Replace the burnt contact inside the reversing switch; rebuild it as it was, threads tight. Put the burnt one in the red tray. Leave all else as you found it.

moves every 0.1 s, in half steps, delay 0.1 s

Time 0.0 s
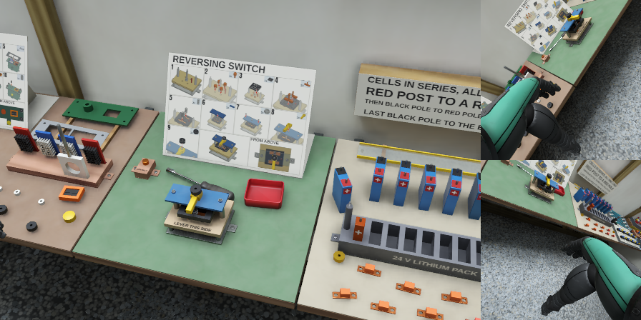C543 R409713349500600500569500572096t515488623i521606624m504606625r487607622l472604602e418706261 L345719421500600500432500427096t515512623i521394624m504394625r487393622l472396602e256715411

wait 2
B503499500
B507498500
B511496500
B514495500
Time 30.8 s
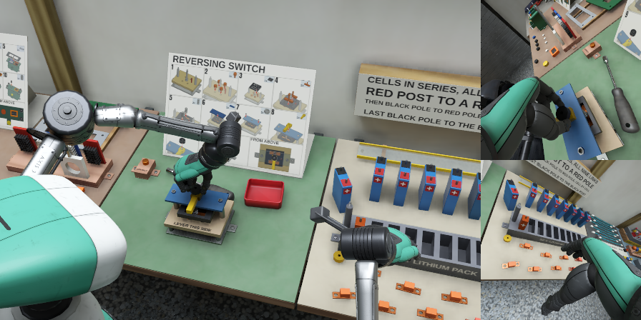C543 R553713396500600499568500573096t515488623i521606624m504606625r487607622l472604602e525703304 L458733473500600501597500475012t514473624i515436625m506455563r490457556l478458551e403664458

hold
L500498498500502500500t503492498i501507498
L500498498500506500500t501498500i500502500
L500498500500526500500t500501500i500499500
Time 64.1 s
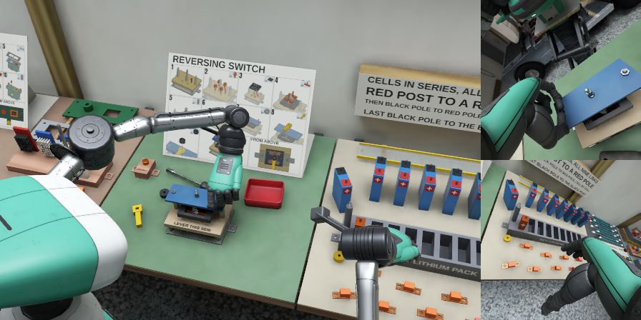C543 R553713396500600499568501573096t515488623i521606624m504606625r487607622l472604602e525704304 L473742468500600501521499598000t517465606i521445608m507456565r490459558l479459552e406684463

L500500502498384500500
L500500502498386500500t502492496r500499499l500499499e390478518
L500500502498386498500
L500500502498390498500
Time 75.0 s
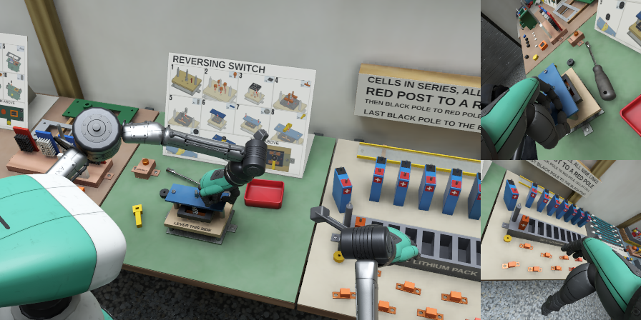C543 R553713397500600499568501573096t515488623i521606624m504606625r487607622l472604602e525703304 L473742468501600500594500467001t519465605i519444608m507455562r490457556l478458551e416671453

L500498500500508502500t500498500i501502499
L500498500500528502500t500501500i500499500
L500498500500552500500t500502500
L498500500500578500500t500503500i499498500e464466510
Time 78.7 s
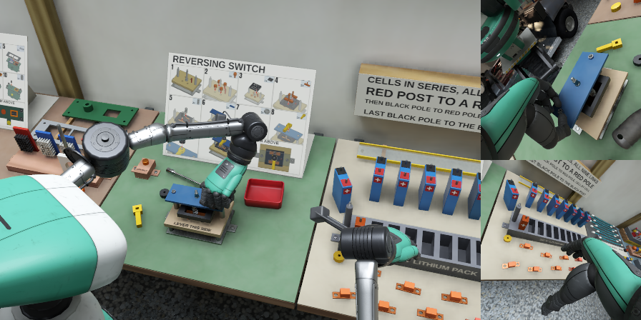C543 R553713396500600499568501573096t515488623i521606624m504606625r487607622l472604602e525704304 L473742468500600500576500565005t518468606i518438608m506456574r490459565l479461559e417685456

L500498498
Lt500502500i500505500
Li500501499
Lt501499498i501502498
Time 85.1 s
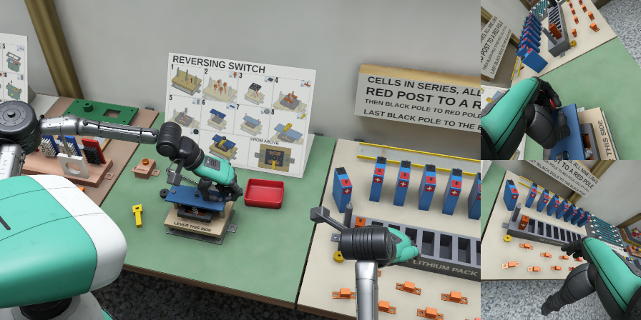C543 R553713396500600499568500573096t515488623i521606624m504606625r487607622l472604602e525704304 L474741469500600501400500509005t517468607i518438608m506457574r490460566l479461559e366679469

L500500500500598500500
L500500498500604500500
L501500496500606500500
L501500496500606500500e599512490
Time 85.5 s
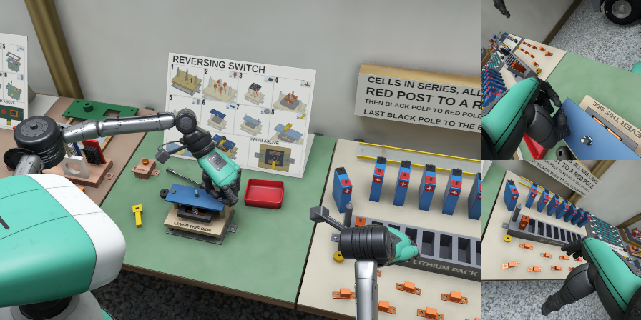C543 R553713396500600499568500573096t515488623i521606624m504606625r487607622l472604602e525703304 L473741469500600500430499571005t517468607i518438608m506457574r490460566l478461560e375691471

L500500498500594500500
L500498500500576500500
L498498500502546500500
L498500500502520500500
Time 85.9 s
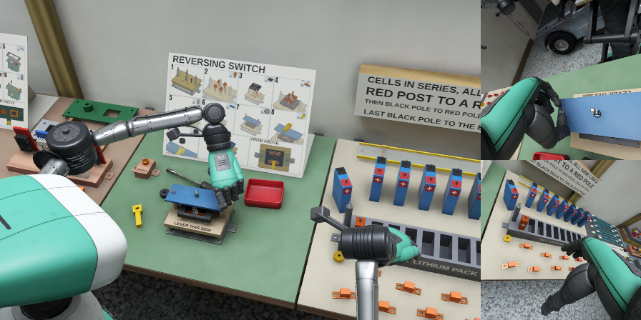C543 R553713396500600499568501573096t515488623i521606624m504606625r487607622l472604602e525703304 L474741468500600499479501598005t517468607i518438608m506457574r490460566l478461560e393694468

hold
hold
Lt500499500i500501500
Lt500495500i500505500
hold
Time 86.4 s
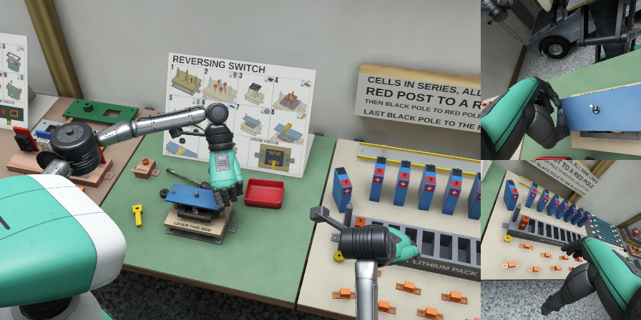C543 R553713396500600499568500573096t515488623i521606624m504606625r487607622l472604602e525703304 L473741468500600500488500599005t517467607i518438608m506457574r490460566l478461560e396694468

Li500505500
Lt501503500i501505500
Li501505500
Lt500500499i500501499m500499500
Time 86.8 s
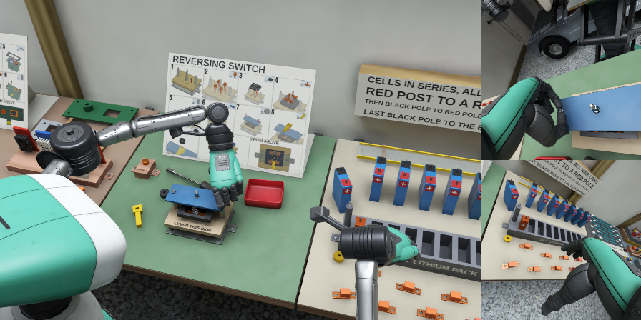C543 R553713397500600499568501573096t515488623i521606624m504606625r487607622l472604602e525703304 L473741468500600500487500599000t517465607i518443608m506457574r490460566l478461560e396693468

Lt500497498i500502498m500500497r500500497l501499498
hold
Lt500497499i500503499m500500497r500500497l501500497
Li501504498m500500497r500500497l500500498
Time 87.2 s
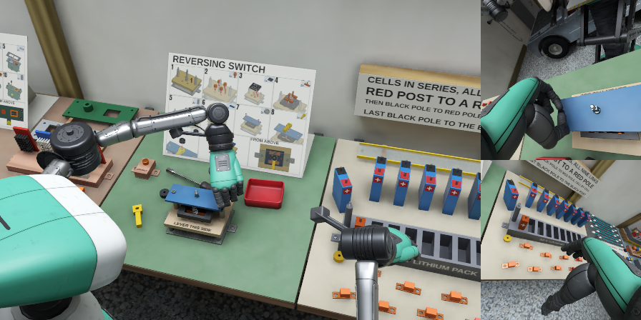C543 R553713396500600499568501573096t515488623i521606624m504606625r487607622l472604602e525703304 L473741468500600500487500599000t518465606i519444608m506457572r490460564l479461558e396693468

L500500500500482500500m500500497r500500497l500500498
L500500502500460500500m500500497l500499498e458494511
L498500502500432500500i500503498m500500497r500499498l500499498
L498500502500408500500
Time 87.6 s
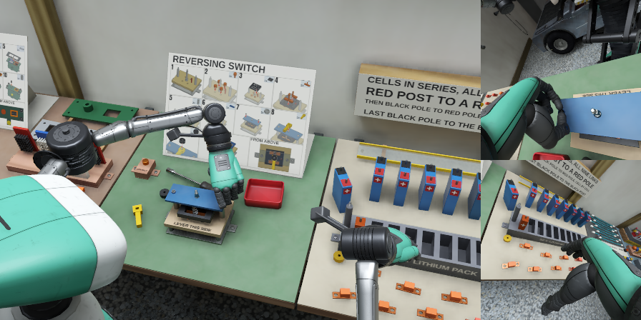C543 R553713396500600499568501573096t515488623i521606624m504606625r487607622l472604602e525703304 L474741468500600500475500597000t518465606i519445608m506457568r490460561l479460555e392693469

L498500502500394500500e401486512
L498500502498390500500
L498500502498396498500
L498500500498404498500e444468495
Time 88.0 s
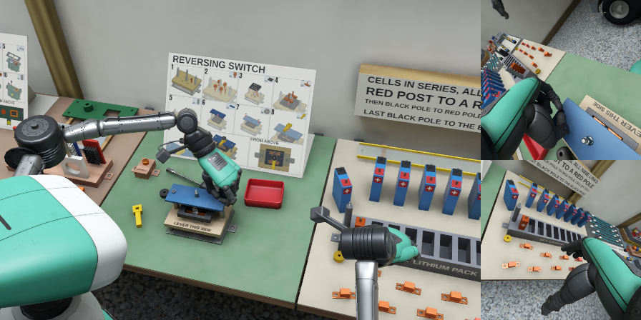C543 R553713396500600499568501573096t515488623i521606624m504606625r487607622l472604602e525704305 L474741469499600501418499557000t517465606i519444608m507457566r490459560l479460554e374690471

L498500500500408500500
L498500498500410500500
L498502498500410500500e496484497
L498502498500404500500
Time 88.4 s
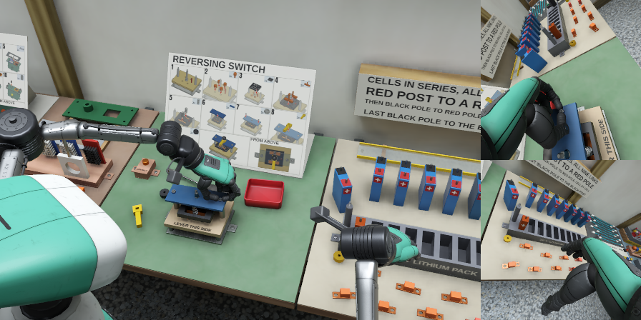C543 R553713396500600499568501573096t515488623i521606624m504606625r487607622l472604602e525704304 L473741469499600500400499494000t517465606i519444608m507457566r490459560l479460554e365684470

L500502498500396502500
L500502498502390502500
L500502498502390502500
L500502500504390503500
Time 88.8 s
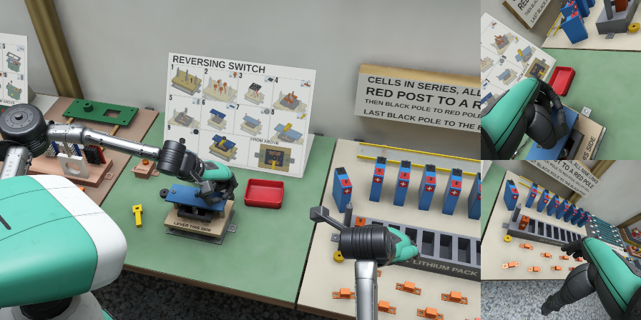C543 R553713397500600499568501573096t515488623i521606624m504606625r487607622l472604602e525704305 L473741470500600499422499437000t517465606i519444608m507457566r490459560l479460554e372681470

L498502500504390503500e602486484
L498502500502390502500e603484476
L500500500502390502500
L498502498502390502500e595494467
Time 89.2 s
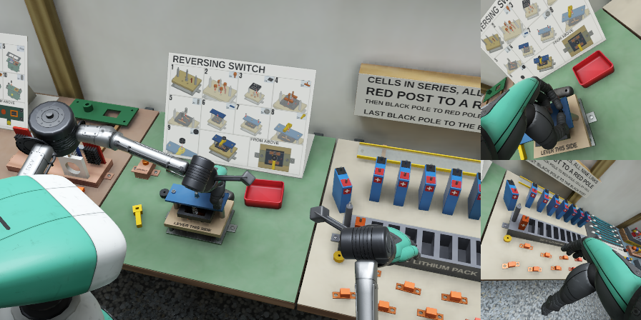C543 R553713396500600499568500573096t515488623i521606624m504606625r487607622l472604602e525703304 L473741469501600499499499400000t517465606i519444608m507457566r490459559l479460554e390679468

L498502498502390502500e590472456
L498502498502406502500e575458453
L498500500502428502500e555460458
L498500500500458502500
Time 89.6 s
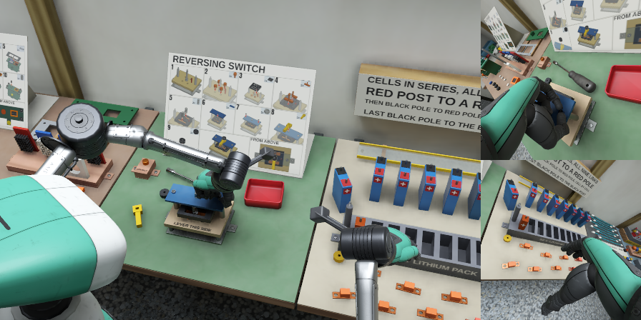C543 R553713396500600499568500573096t515488623i521606624m504606625r487607622l472604602e525704304 L473741469501600500561500421000t517465606i519444608m507457566r490459559l479460554e407674460

hold
hold
L500500500500500500500
hold
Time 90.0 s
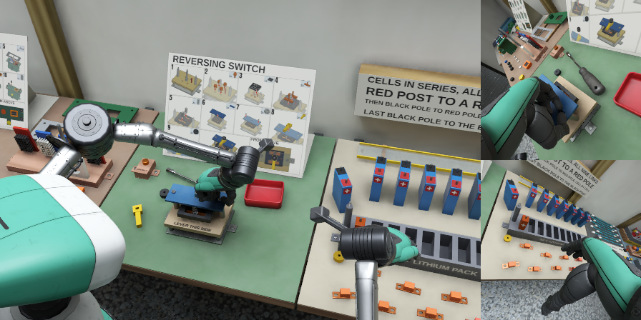C543 R553713396500600499568501573096t515488623i521606624m504606625r487607622l472604602e525703304 L473741468500600500579500439000t517465606i519444608m507457566r490459559l479460554e411672457

hold
L500498500
L500496500
L500494500
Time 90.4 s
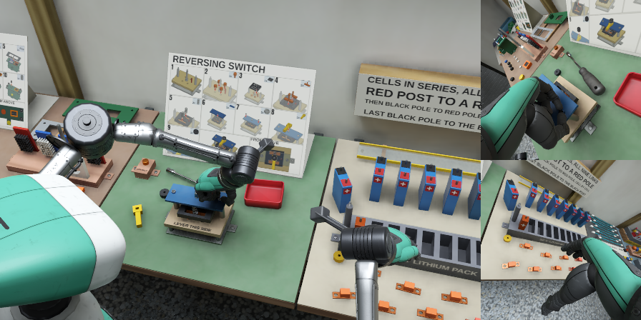C543 R553713396500600499568501573096t515488623i521606624m504606625r487607622l472604602e525703304 L473741468500600500579500439000t517465606i519445608m507457566r490459559l479460554e411672457

L500490500
L500490500
L500490500e499490496
hold
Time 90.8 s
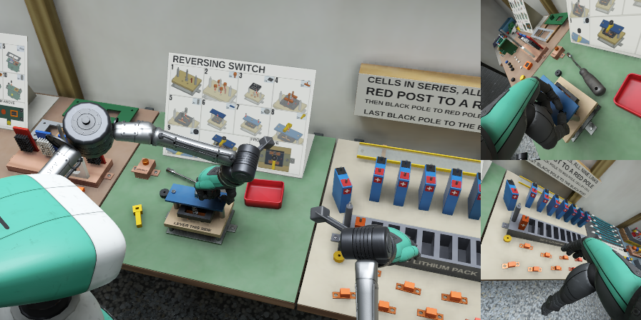C543 R553713396500600499568501573096t515488623i521606624m504606625r487607622l472604602e525703304 L473739468500600500579500439000t517466606i519445608m507457566r490459559l479460554e411671457

hold
hold
hold
L504482499
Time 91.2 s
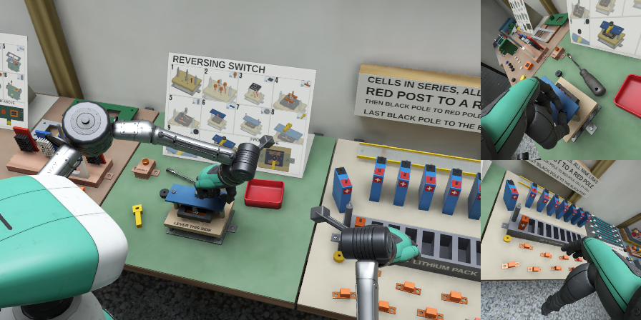C543 R553713396500600499568500573096t515488623i521606624m504606625r487607622l472604602e525704305 L473739469500600500579500439000t517466606i519445608m507457566r490459559l479460554e411670456

L511468498500504500500e506478487
L519474497500520500500e507468481
L523492498500538500500e502474486
L523506498500556500500
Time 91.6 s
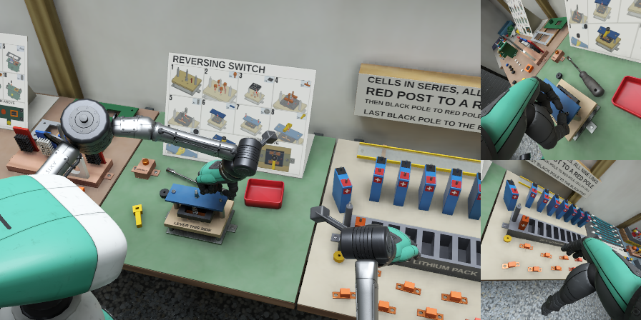C543 R553713397500600499568501573096t515488623i521606624m504606625r487607622l472604602e525704304 L474735468500600500577500437000t517466606i519445608m507457566r490459559l479460554e412666454

L523508498500566500500
L525514496500570500500
L529516497500572500500
L535518496500572498500
